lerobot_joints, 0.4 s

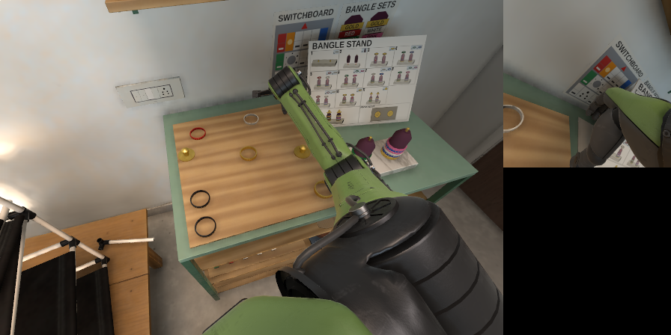R joints 26 40 85 -75 36, 578 -541 125, 8 -29 -95, 70 -67 26, 74, tips 15 2 124, 21 91 125, 4 91 125, -13 92 122. Torso joints 660. Base. Head -37 53. Camera 110 -44 627, 48 -36 -80, -60 -80 0
{"j1.pos": 25.7, "j2.pos": 40.2, "j3.pos": 84.9, "j4.pos": -74.9, "j5.pos": 35.8, "grip.pos": 77, "thumb_x.pos": 15.2, "thumb_y.pos": 2.1, "thumb_z.pos": 124.5, "index_x.pos": 20.7, "index_y.pos": 90.8, "index_z.pos": 125.4, "middle_x.pos": 3.9, "middle_y.pos": 91.1, "middle_z.pos": 124.7, "ring_x.pos": -12.6, "ring_y.pos": 91.6, "ring_z.pos": 121.7, "t1.pos": 660.1, "forward.pos": 0.0, "left.pos": 0.0, "turn_left.pos": 0.0, "pan.pos": -36.6, "tilt.pos": 53.1}

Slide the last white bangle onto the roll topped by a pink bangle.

{"j1.pos": 42.3, "j2.pos": 28.5, "j3.pos": 62.8, "j4.pos": -72.7, "j5.pos": 29.7, "grip.pos": 77, "thumb_x.pos": 14.5, "thumb_y.pos": 1.6, "thumb_z.pos": 124.4, "index_x.pos": 20.7, "index_y.pos": 90.9, "index_z.pos": 125.3, "middle_x.pos": 3.9, "middle_y.pos": 91.3, "middle_z.pos": 124.8, "ring_x.pos": -12.6, "ring_y.pos": 91.7, "ring_z.pos": 121.7, "t1.pos": 660.1, "forward.pos": 0.0, "left.pos": -0.1, "turn_left.pos": 0.0, "pan.pos": -36.5, "tilt.pos": 53.1}
